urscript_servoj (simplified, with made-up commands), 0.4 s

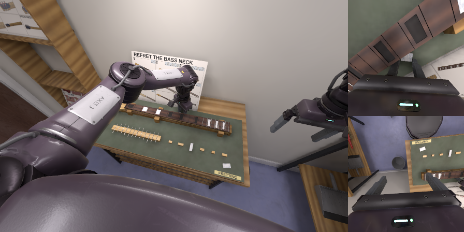R joints -22 134 26 119 -65 33 145, 420 -293 304, 0 0 -100, 0 100 0, 110. L joints 82 4 -118 42 -64 15 96, 608 103 28, 0 0 -100, 62 79 0, 35. Torso joints 836. Base. Head 16 54. Camera 127 18 677, 56 16 -82, 27 -96 0
right: servoj([-0.3809, 2.3393, 0.4461, 2.0842, -1.1296, 0.5674, 2.5380])
right: rq_move(0)
left: servoj([1.4354, 0.0702, -2.0673, 0.7338, -1.1132, 0.2647, 1.6674])
left: rq_move(174)
set_torso([0.836])
set_base([0.000, 0.000, 0.0000])
set_head([0.2723, 0.9502])

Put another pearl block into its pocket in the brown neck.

left: servoj([1.4368, 0.0726, -2.0666, 0.7370, -1.1144, 0.2640, 1.6670])
left: rq_move(255)
set_base([0.000, 0.000, 0.0001])
